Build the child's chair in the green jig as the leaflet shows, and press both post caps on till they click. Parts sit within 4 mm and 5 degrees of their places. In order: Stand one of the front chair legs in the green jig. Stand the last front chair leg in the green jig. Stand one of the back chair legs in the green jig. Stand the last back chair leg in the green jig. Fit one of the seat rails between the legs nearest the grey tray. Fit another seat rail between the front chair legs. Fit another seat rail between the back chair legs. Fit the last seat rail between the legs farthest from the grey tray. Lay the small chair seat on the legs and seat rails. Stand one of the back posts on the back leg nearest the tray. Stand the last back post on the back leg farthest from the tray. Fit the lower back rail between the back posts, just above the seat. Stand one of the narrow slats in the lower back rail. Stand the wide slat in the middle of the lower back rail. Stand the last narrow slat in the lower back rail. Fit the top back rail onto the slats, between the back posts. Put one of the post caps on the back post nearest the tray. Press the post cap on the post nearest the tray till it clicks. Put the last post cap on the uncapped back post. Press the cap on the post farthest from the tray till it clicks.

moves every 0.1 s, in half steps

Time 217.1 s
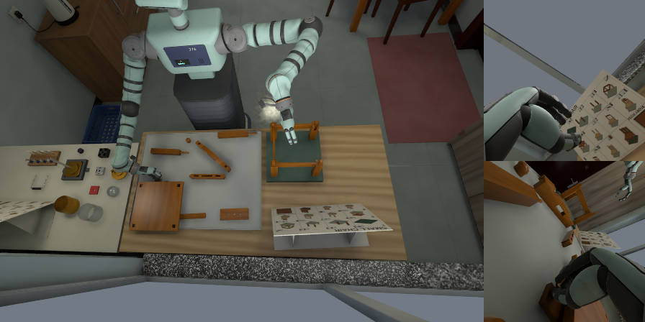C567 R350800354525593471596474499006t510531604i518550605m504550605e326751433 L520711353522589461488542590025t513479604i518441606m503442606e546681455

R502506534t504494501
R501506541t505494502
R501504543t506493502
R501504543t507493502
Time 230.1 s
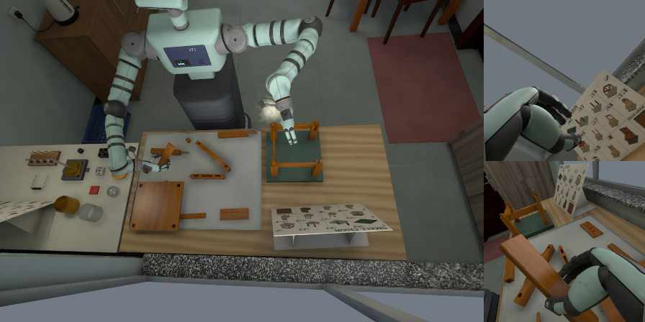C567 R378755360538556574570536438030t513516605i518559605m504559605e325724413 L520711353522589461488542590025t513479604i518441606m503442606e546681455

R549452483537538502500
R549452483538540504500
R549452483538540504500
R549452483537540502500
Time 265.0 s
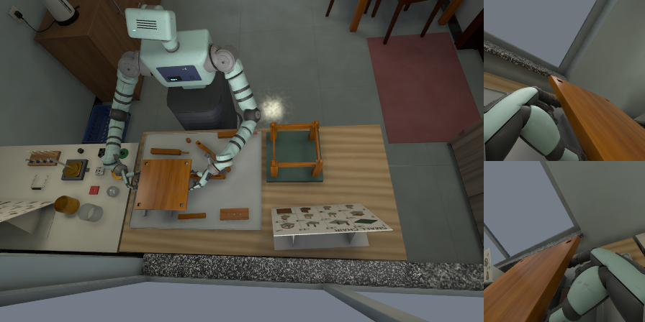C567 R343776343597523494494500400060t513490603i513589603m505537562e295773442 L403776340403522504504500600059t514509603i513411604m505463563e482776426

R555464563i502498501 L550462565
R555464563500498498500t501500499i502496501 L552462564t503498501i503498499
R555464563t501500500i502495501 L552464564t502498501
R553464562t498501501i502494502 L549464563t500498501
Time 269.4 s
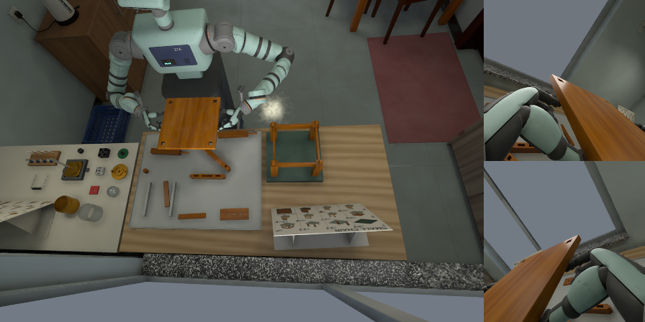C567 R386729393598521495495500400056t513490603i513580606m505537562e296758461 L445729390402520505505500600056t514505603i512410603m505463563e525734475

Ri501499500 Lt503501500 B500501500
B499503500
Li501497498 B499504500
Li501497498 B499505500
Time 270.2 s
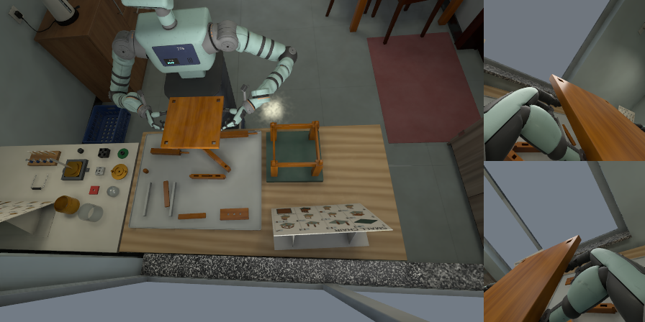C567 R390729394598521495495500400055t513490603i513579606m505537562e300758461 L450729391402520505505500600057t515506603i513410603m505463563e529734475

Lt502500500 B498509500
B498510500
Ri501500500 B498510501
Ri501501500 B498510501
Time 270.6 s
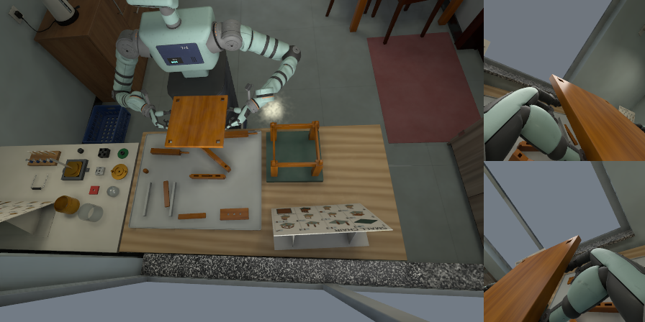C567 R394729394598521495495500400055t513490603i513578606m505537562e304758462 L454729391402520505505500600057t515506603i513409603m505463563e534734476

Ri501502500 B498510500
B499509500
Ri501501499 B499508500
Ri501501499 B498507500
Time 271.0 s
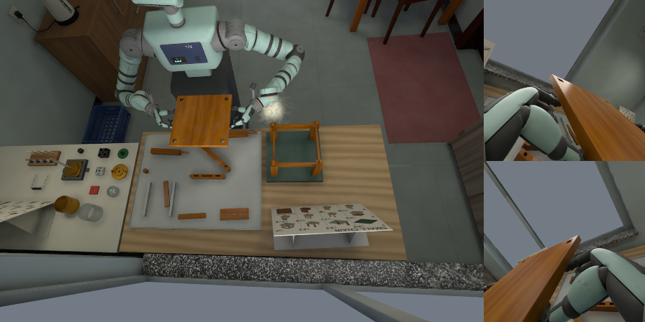C567 R399729395598521495495500400056t513490603i513580606m505537562e308758462 L459729392402520504505500600057t515506603i513409603m505463563e538734477

Ri501502499 B499507500
B499506500
B499504500
Ri502500500 Li501497498 B500503500
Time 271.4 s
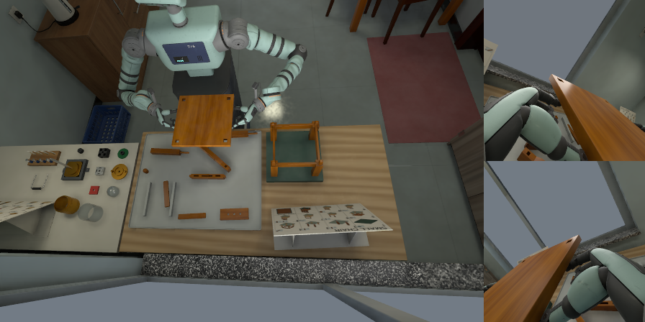C567 R402729395598521495495500400056t513490603i513581605m505537562e311758463 L461729392402520504505500600057t515505603i513409603m505463563e540734477

Ri502499501
Li500497498
Ri501498501 Li500497498 B499501500
Li500497498 B499503500
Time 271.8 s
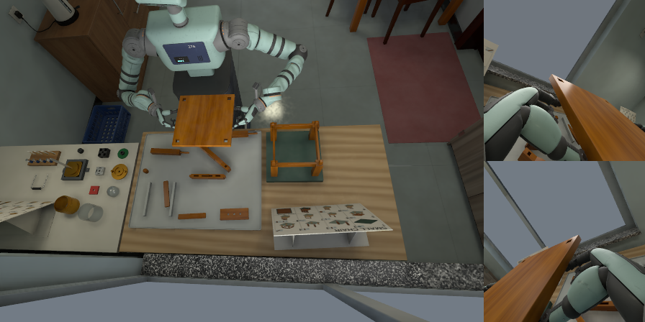C567 R402729395598521495495500400056t513490603i513580606m505537562e312758463 L461729392402520504505500600057t515506603i513409603m505463563e541734477

Li501497498 B499504500
Li501497498 B499505500
Ri501500500 Li501497498 B499507500
Li501497498 B499508500
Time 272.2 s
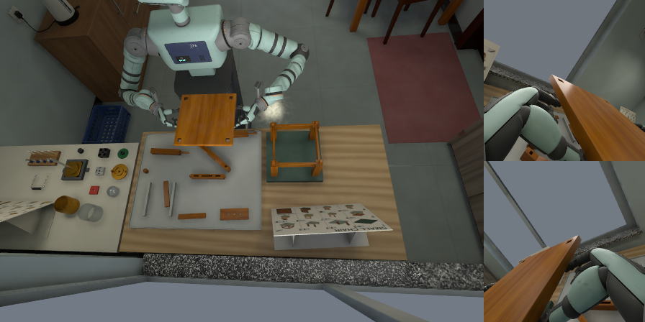C567 R404729396598521495495500400055t513490603i513579606m505537562e314758463 L464729393402520504505500600057t515506603i513410603m505463563e543734477

Ri501501500 Li501497498 B498509500
Li501497498 B498509500
Li501497498 B498509500
Li501497498 B498510501
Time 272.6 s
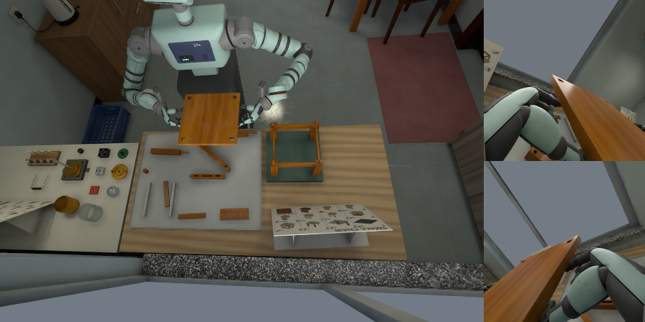C567 R408729396598521495495500400056t513490603i513580606m505537562e318758464 L467729393402520504505500600057t515506603i513410603m505463563e547734478

Li501496498 B498510501
Ri502501500 B499510500
Li501496498 B499510500
B498509500
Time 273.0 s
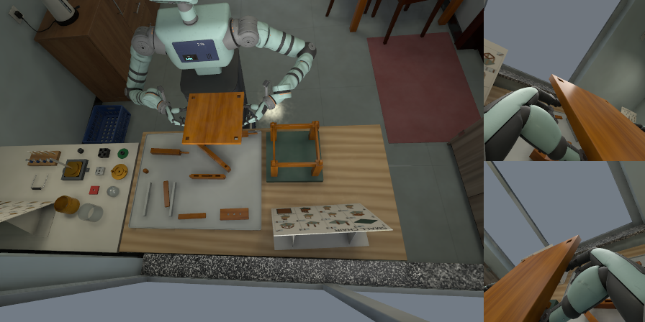C567 R413729397598521495495500400056t513490603i513581606m505537562e323758464 L473729394402520504504500600057t515506603i513410603m505463563e552734479

B498507500
B499506500
B499506500
Ri501501500 B499505500
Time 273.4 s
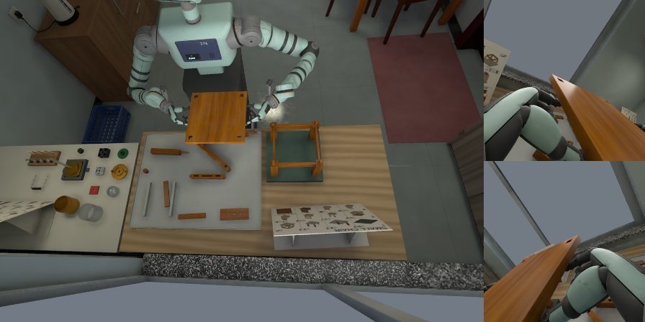C567 R416729397598521495495500400056t513490603i513581606m505537562e326758464 L476729394402520504504500600057t515506603i513409603m505463563e555734479

B499503500
hold
Li501497498 B500501500
Li501497498 B500502500
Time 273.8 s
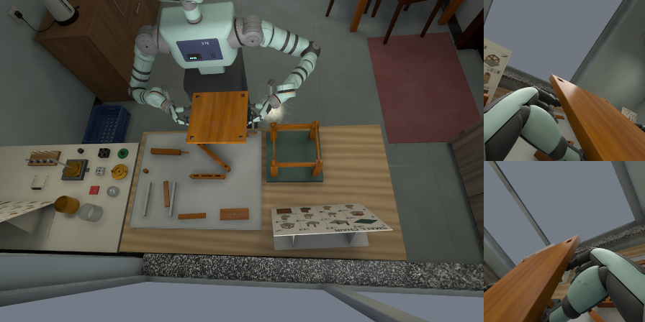C567 R417729397598521495495500400057t513490603i513582606m505537562e326758465 L477729395402520504504500600057t515506603i513409603m505463563e556734479

Li501497498 B500503500
Li501497498 B499504500
Li501497498 B499505500
Ri501501499 Li501497498 B499507500
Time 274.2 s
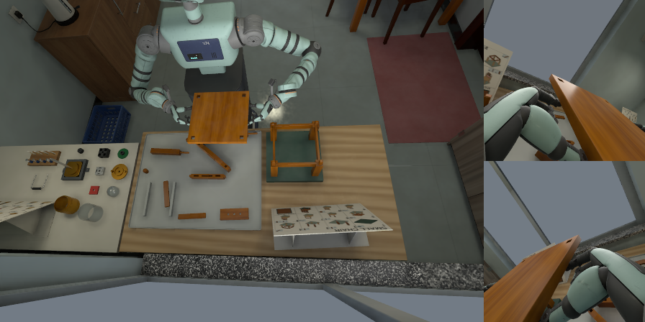C567 R419729397598521495495500400057t513490603i513582606m505537562e328758465 L478729395402520504504500600057t515506603i513410603m505463563e557734479

Li500496498 B499508500
B498508500
Ri501501500 B498509500
Ri501499501 B498510500
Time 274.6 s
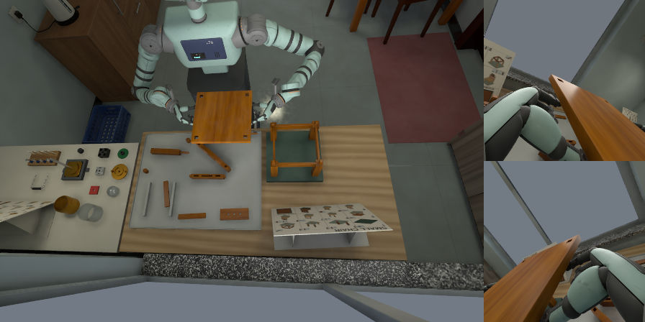C567 R422729398598521495495500400057t513490603i513582605m505537562e332758465 L481729395402520504504500600057t515506603i513409603m505463563e561734480

Ri501498501 B498510501
Ri501497501 B498510501
L498496502i501497498 B499510500
Li501497498 B499509500
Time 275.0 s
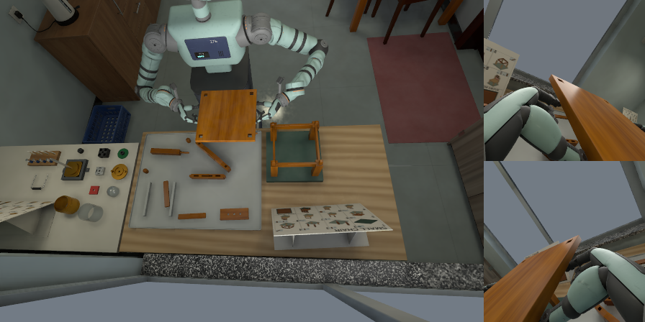C567 R427729399598521495495500400056t513490603i513580606m505537562e337758466 L487729396402520504504500600057t515506603i513409603m505463563e566734481

Li501497498 B498508500
Ri501499500 Li501497498 B498508500
Li501497498 B499507500
Lt501500500i501497498 B499505500
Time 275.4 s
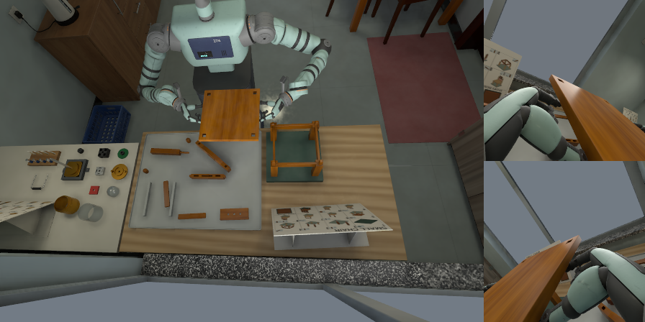C567 R431729399598521495495500400055t513490603i513579606m505537562e340758466 L490729396402520504504500600057t515506603i513410603m505463563e569734481

Li501496498 B499504500
hold
Lt502500500
B500501500
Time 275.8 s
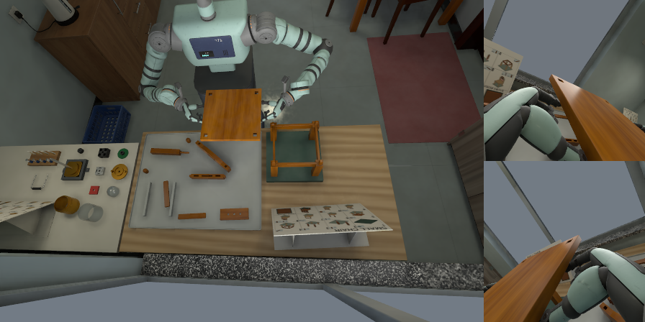C567 R432729399598521495495500400055t513490603i513579606m505537562e341758466 L491729396402520504504500600057t514506603i513409603m505463563e570734481

Ri502499501 B500502500
B499503500
B499505500
Li501497498 B499506500
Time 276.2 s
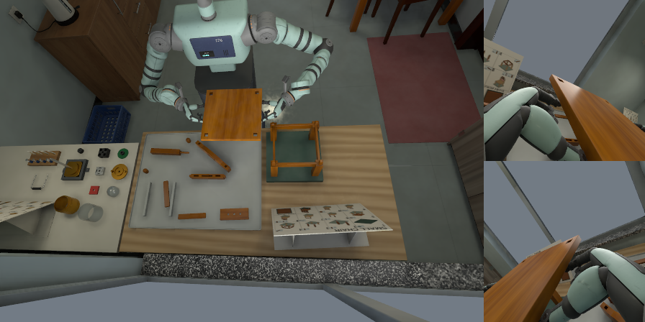C567 R433729399598521495495500400055t513490603i513579606m505537562e343758467 L492729397402520504504500600057t514505603i513409603m505463563e572734482

Li501497498 B499507500
Ri502500500 Li501497498 B499508500
Ri502501500 Li501497498 B498509500
Li501497498 B498510500
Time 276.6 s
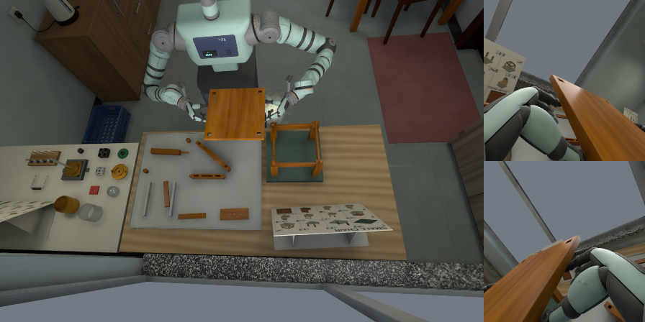C567 R437729400598521495495500400056t513490603i514580606m505537562e346758467 L496729397402520504504500600057t514505603i513410603m505463563e575734482

Ri501502499 Li501496498 B498510500
B498510501
B498510501
B499509500
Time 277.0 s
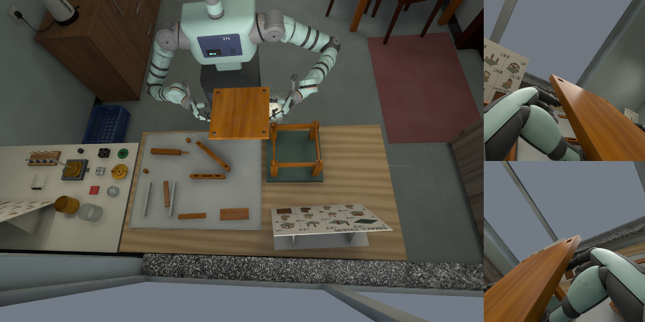C567 R442729401598521495495500400056t513490603i513581605m505537562e351758467 L501729398402520504504500600057t514505603i513409603m505463563e580734483

Li501497498 B499509500
Ri501499501 Li501497498 B498509500
Li501497498 B498507500
Ri501498501 Li501497498 B499506500
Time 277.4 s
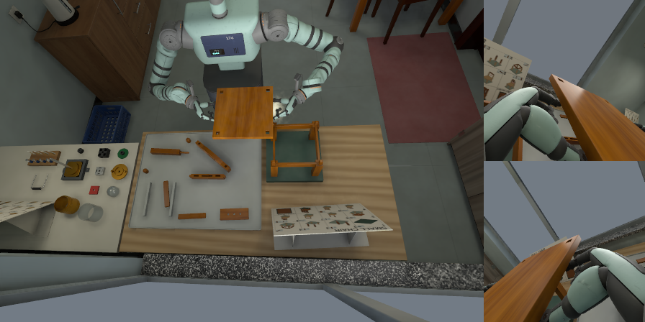C567 R445729401598521495495500400056t513490603i513581606m505537562e354758468 L505729398402520504504500600057t514505603i513409603m505463563e584734483

Ri501498500 Li501497498 B499505500
Li501497498 B499504500
Li501497498 B500503500
Li501497498
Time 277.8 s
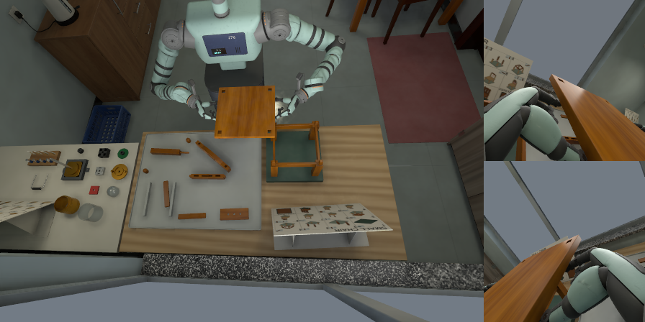C567 R447729401598521495495500400055t513490603i513579606m505537562e356758468 L506729399402520504504500600057t514505603i513410603m505463563e585734483

Li501497498
Ri501499501 Lt503500500i501496498 B499502500
B499504500
B499505500
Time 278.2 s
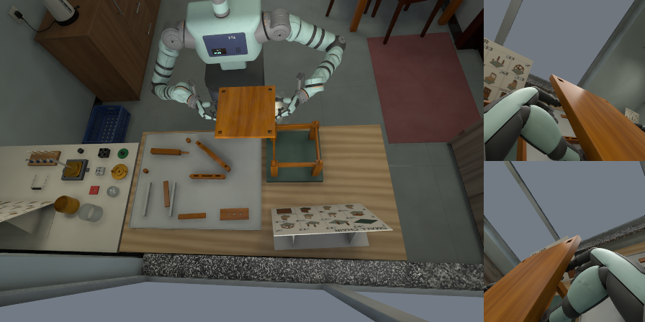C567 R448729401598521495495500400056t513490603i513579606m505537562e357758468 L507729399402520504504500600057t514505603i513409603m505463563e586734484

B499506500
Ri501499500 Li500497498 B499507500
Ri501500500 Li500497498 B499508500
Li500497498 B498509500
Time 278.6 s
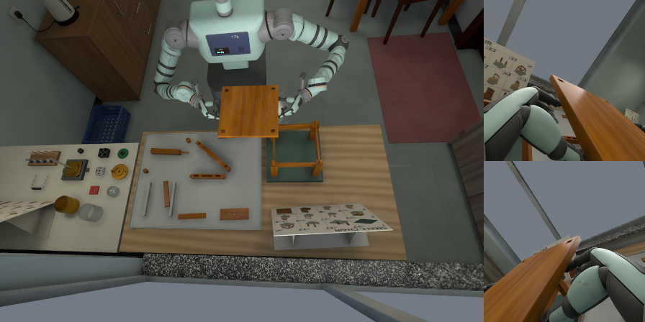C567 R451729402598521495495500400055t513490603i513579606m505537562e360758469 L510729399402520504504500600057t515505603i513410603m505463563e589734484

Ri501501500 Li501497498 B498509500
Li501496498 B498509501
B498510501
Ri502501500 B498510500
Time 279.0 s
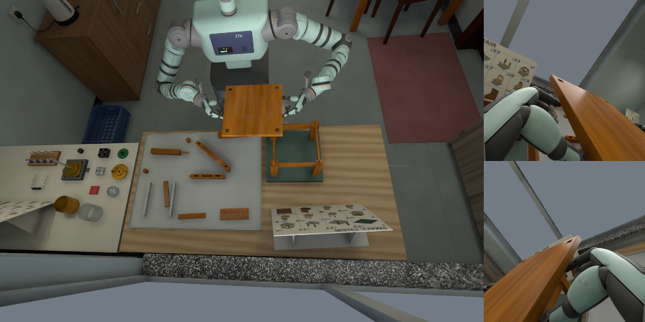C567 R455729403598521495495500400056t513490603i513580606m505537562e365758469 L515729400402520504504500600057t515505603i513409603m505463563e594734485

Lt502500500 B499510500
B499509500
Li501497498 B498508500
Li501497498 B498507500
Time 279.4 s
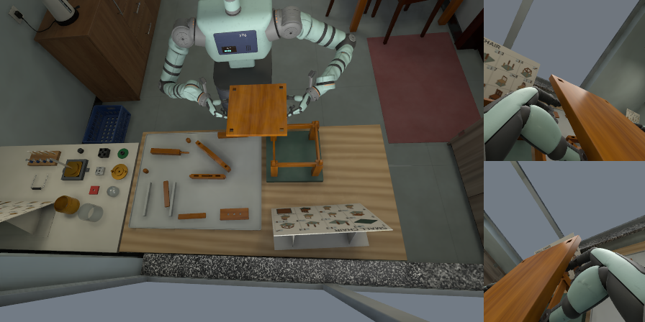C567 R460729403598521495495500400056t513490603i513581606m505537562e369758470 L519729400402520504504500600057t515505603i513409603m505463563e598734485

Ri501501500 Li501497498 B499506500
Li501497498 B499505500
Li501497498 B500504500
Li501497498
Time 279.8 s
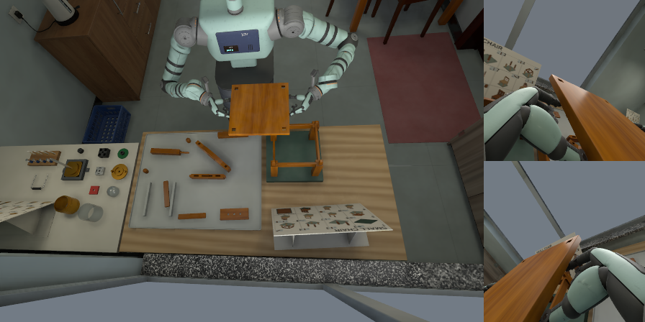C567 R462729403598521495495500400057t513490603i513582606m505537562e371758470 L521729401402520504504500600056t515505603i513410603m505463563e600734486

Li501497498
Li501497498 B499501500
Li501496498 B499502500
B499504500
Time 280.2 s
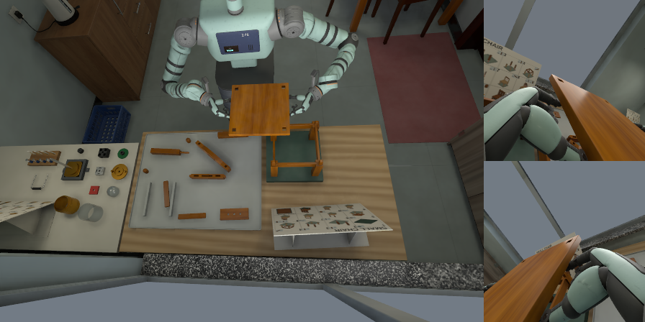C567 R462729403598521495495500400057t513490603i513582606m505537562e371758470 L521729401402520504504500600056t515505603i513410603m505463563e601734486

B499505500
B499506500
B499508500
B499509500
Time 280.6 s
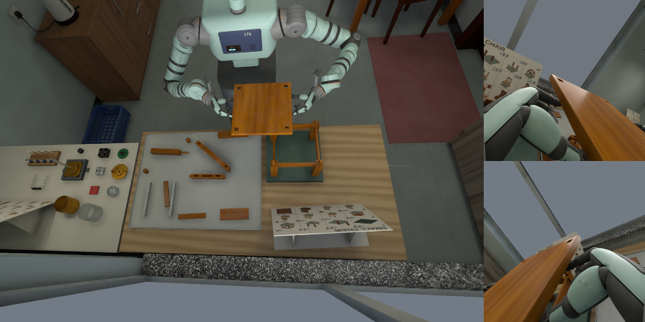C567 R465729404598521495495500400057t513490603i513582606m505537562e374758470 L525729401402520504504500600057t515505603i513409603m505463563e603734486

Li500497498 B498509500
B498509500
Lt501500500 B498510501
Ri502501500 Li501497498 B498510501
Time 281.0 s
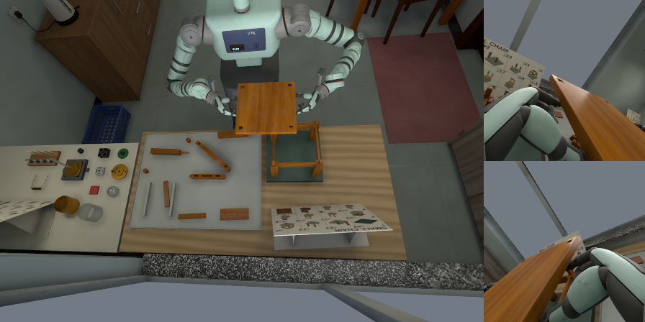C567 R469729404598521496495500400057t513490603i513582606m505537562e379758471 L529729402402520504504500600056t515505603i512409603m505463563e608734487

Li501497498 B498510500
Li501497498 B499509500
Li501497498 B499508500
Li501497498 B498508500
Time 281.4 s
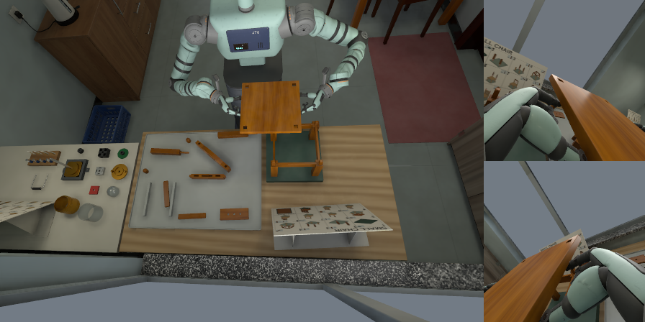C567 R474729405598521496495500400057t513490603i513583606m505537562e383758471 L533729402402520504504500600056t514505603i513410603m505463563e612734487

Ri501500500 Li501497498 B498507500
Li501497498 B499506500
Li501497498 B499505500
Lt502500500i501497498 B500503500
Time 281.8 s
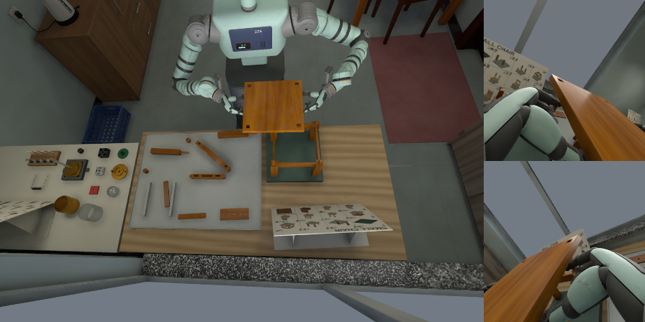C567 R477729405598521496495500400057t513490603i513582605m505537562e385758472 L536729403402520504504500600056t514505603i513410603m505463563e615734488

Li501497498 B500502500
Ri501500500 Li501496498
B499502500
B499503500
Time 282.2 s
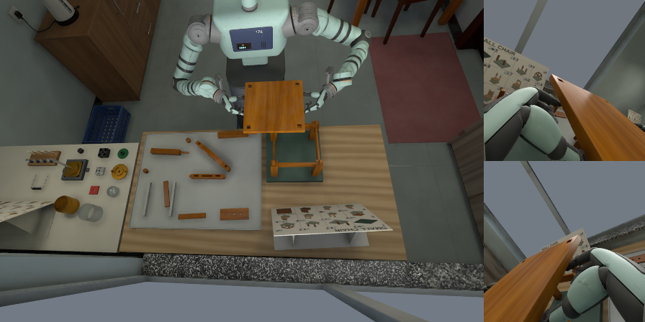C567 R477729405598521496495500400057t513490603i513582605m505537562e386758472 L536729403402520504504500600056t514505603i513409603m505463563e615734488

Ri501500500
Ri501499500
Li502497498
Lt503501500i502497498
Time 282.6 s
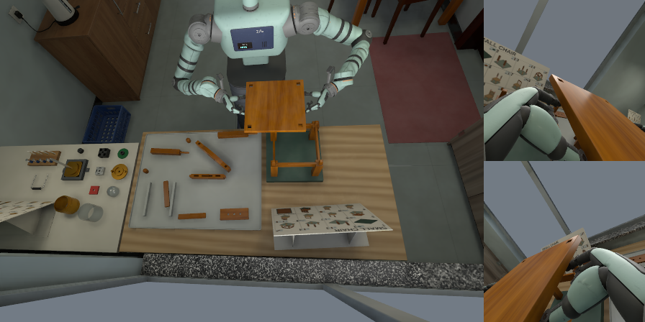C567 R478729405598521496496500400056t513490603i513581605m505537562e387758472 L537729403402520504504500600056t514505603i513409603m505463563e616734488

Ri501499500
Li501497498
Lt502500500
Ri502499501
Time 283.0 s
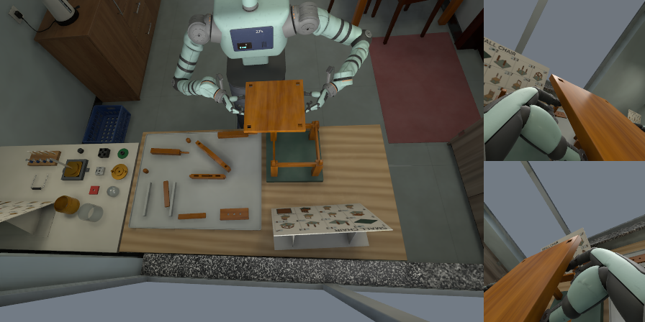C567 R478729406598521496496500400056t513490603i513580605m505537562e387758472 L537729403402520504504500600057t515506603i514409603m505463563e616734488

Li500497498
Ri502498501 Li500497498
Li500497498
Li500497498
Ri501499500 Li500496498
Li501496498
Ri501500500 Li501496498
R498498502 L498498502t501500500i501496498
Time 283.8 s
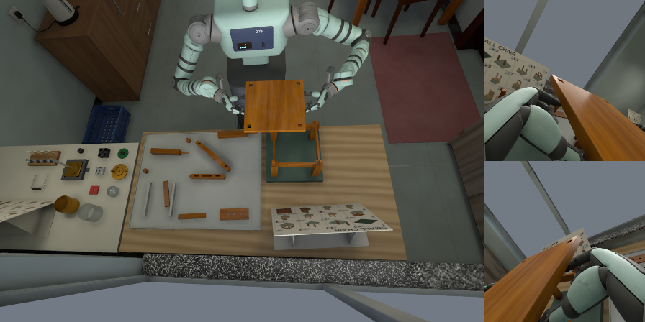C567 R478729405598521496495500400055t513490603i513579606m505537562e387758472 L537729403402520504504500600057t515506603i513410603m505463563e616734488

R505502497 L503502497
R512506489 L512506487
R522512477i501500500 L522512477
R530520467 L528520467
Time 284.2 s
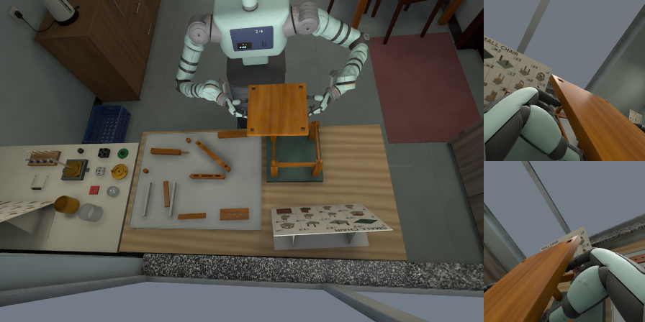C567 R482732401598521496496500400055t513490603i513579606m505537562e390759470 L541732399402520504504500600057t514505603i513409603m505463563e614737487

R536526459 L536526457
R543532454500502500500 L543530452
R546534449 L548534447500500498500i501497498
R548536447 L549536444i501497498
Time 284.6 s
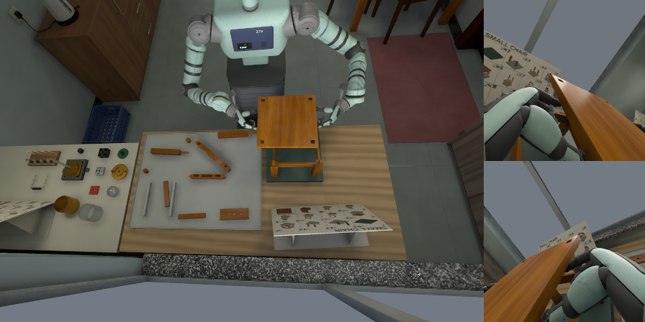C567 R492740390598520496495501400055t513490603i513579606m505537562e399761463 L551740387402520504505500600057t514505603i513409603m505463563e610743481

R548536448 L546536447500500498500i501497498
R543536452 L542536450i501497498
R529540465 L531538464t502500500i501497498
R517542482498502500500 L516540480i501497498
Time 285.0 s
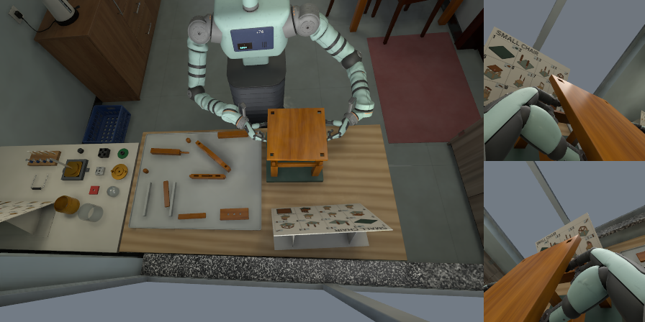C567 R500750380598520495495501400055t513490603i513579606m505537562e408761457 L560750377402520505505500600057t514505603i513409603m505463563e605746472

R505532495 L505532495i501497498
R500524502 L498522502i501497498
R498512502 L497512503i501497498
Ri502499500 Li501497498
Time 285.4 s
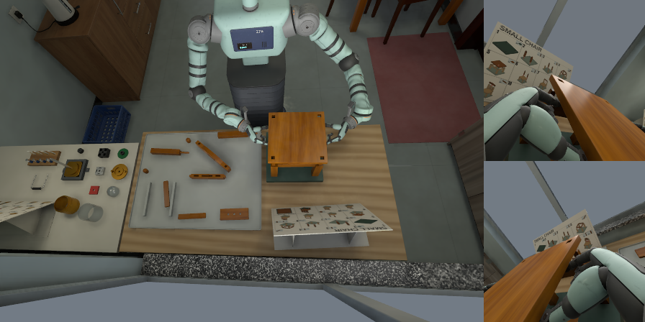C567 R501755379598520495494500400055t513490603i513579606m505537562e409762458 L560755376402520504505500600056t514505603i513410603m505463563e602749471

Li501497498
Li501497498
Ri501499501 Li501496498
hold
hold
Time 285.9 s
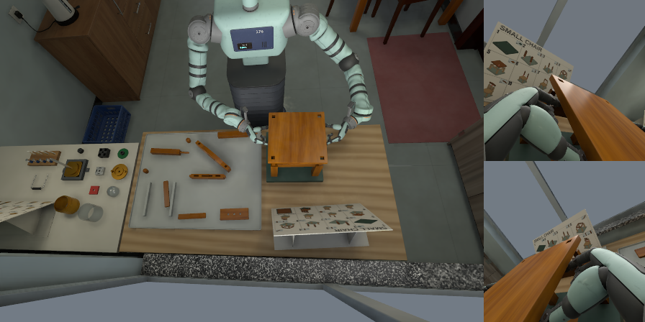C567 R501755379598520495494500400055t513490603i513579606m505537562e409762458 L560755376402520504505500600057t514505603i513409603m505463563e603749471

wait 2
Ri501500500
hold
Ri501501500 Li501497498
Li501497498
Ri501501500 Li501497498
Li501497498
Ri502501500 Li501497498
Li501497498
Lt503500500
Ri501501499
Li501496498
hold
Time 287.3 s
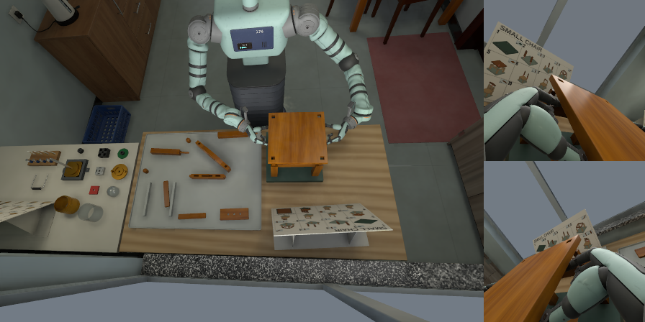C567 R501755379598521495494500400056t513490603i513581606m505537562e410762458 L560755376402520504505500600056t515505603i513410603m505463563e603749471

Ri501501500
Ri501500501
Ri501499501
Ri501498501 Li501497498
Ri501497500 Li501497498
Ri501498500 Lt502500500i501497498
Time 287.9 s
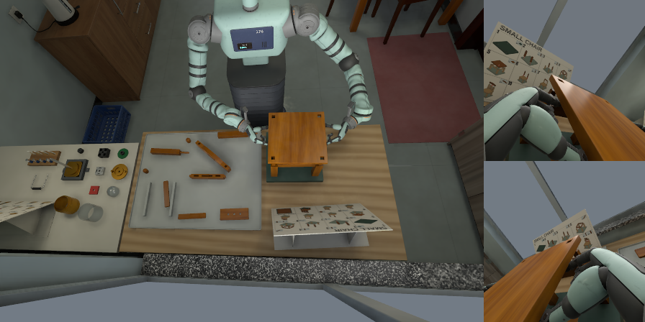C567 R501755379598521495494500400055t513490603i513579606m505537562e409762458 L560755376402520504505500600056t515505603i513409603m505463563e603749471

Li501497498
Li501497498
Li501497498
Li501497498
Ri502499501 Lt501500500i501497498
Li501497498
Li501496498
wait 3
Ri501500500
Ri501501500
hold
Ri501501499
Ri501501499
Li500497498
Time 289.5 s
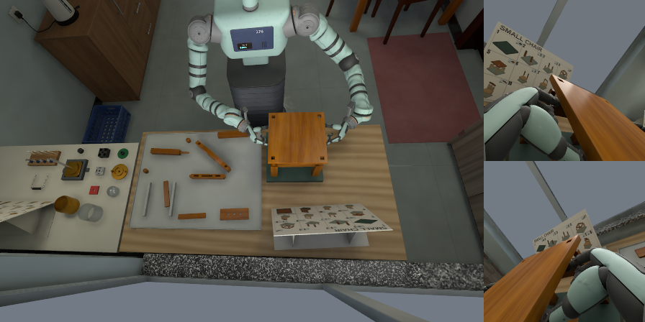C567 R501755379598520495494500400056t513490603i513580605m505537562e410762458 L560755376402520504505500600056t514505603i513409603m505463563e603749471

Li500497498
hold
Ri502499501 Li501497498
Li501497498
Ri502498501 Li501497498
Ri501498501 Li501497498
Li501497498
Lt502500500i501497498
Ri501499500 Li501497498
